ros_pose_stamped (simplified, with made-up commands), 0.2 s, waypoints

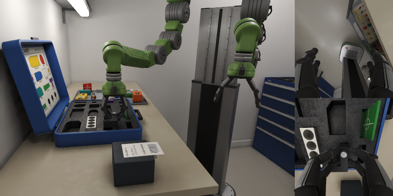R 616 -178 936, 0 0 -100, -74 67 0, 16, tips 18 -16 146, 18 16 146, -18 16 146, -18 -16 146. L 370 230 1026, 0 0 -100, 19 -98 0, 126, tips 18 74 147, 18 -74 147, -18 -74 147, -18 74 147. Base. Camera 1179 376 1225, -79 -55 -26, -58 82 3
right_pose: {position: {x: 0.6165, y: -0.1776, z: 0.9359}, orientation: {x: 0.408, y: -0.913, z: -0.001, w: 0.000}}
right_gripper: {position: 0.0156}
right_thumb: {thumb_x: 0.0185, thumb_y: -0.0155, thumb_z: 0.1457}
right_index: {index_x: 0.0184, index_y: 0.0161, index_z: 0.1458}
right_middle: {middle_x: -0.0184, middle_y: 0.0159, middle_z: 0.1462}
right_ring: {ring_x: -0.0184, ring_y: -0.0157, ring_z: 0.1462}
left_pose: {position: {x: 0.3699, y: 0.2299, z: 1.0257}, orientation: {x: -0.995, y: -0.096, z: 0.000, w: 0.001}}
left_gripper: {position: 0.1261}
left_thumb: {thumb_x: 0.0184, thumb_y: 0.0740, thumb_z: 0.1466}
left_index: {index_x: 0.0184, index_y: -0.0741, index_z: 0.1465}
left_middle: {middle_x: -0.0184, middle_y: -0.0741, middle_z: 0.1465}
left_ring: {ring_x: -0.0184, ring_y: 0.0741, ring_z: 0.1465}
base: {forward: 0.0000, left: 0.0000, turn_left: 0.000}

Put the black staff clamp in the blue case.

right_pose: {position: {x: 0.6163, y: -0.1778, z: 0.9340}, orientation: {x: 0.408, y: -0.913, z: 0.000, w: 0.000}}
right_gripper: {position: 0.0009}
right_thumb: {thumb_x: 0.0184, thumb_y: 0.0049, thumb_z: 0.1352}
right_index: {index_x: 0.0184, index_y: -0.0143, index_z: 0.1304}
right_middle: {middle_x: -0.0184, middle_y: -0.0151, middle_z: 0.1302}
right_ring: {ring_x: -0.0184, ring_y: 0.0153, ring_z: 0.1298}
left_pose: {position: {x: 0.3700, y: 0.2301, z: 1.0256}, orientation: {x: -0.995, y: -0.095, z: 0.000, w: 0.001}}
base: {forward: -0.0001, left: -0.0001, turn_left: 0.000}
